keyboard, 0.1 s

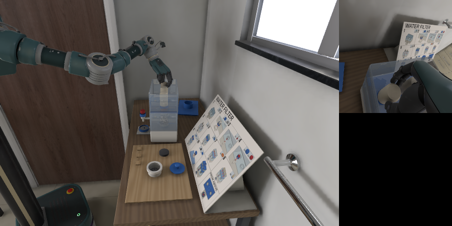R -27 363 984, 2 98 17, 73 10 -67, 37, tips 15 20 125, 24 72 126, 6 72 125, -9 40 58, -22 40 53. Base. Camera 628, 0 49 87, 100 0 0

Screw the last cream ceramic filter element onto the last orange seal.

> f1 q12 z3 index 0 1 0 middle 0 1 0
